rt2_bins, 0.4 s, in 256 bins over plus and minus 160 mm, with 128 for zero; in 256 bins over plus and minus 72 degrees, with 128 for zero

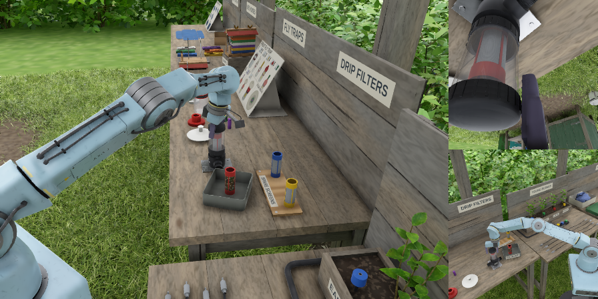R 756 0 143, -4 19 -98, -97 -24 0, 69. Camera -60 -641 669, 71 51 -49, 59 -81 1

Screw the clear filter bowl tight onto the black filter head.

0 131 129 128 128 128 125 168
